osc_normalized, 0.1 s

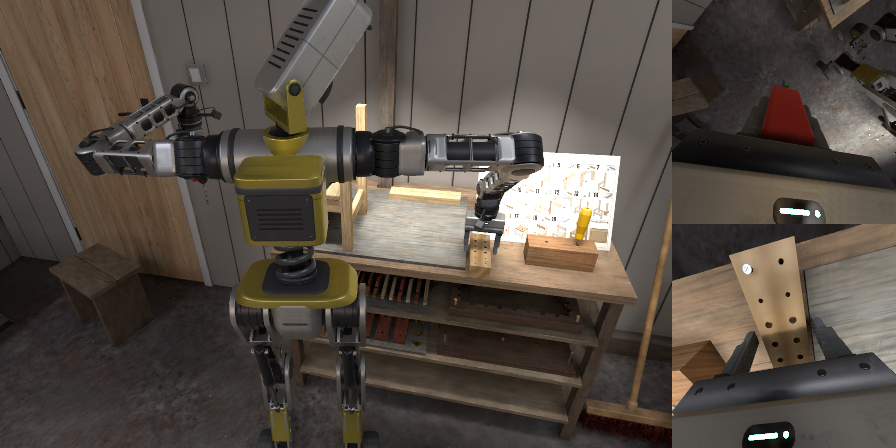R 271 -527 807, 0 0 -100, 21 98 0, 76. L 356 339 1076, 0 0 -100, -87 -50 0, 42. Base. Camera -871 -172 1620, 84 7 -53, 5 -100 -4

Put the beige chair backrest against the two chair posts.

[0.002, 0.002, -0.029, 0.000, 0.000, 0.000, -0.38, 0.000, 0.000, 0.000, 0.000, 0.000, 0.000, 0.42, 0.000, 0.000, 0.000]
